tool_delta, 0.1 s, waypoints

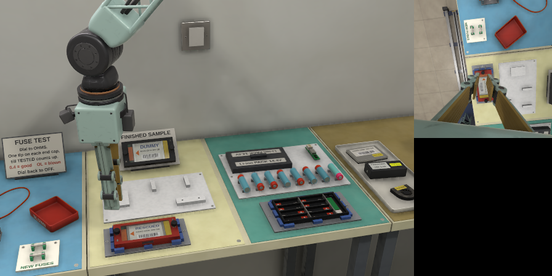R -213 641 920, 0 100 0, 3 0 100, 24. Base. Camera 768, 0 48 88, 100 1 0

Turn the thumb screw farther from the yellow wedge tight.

done
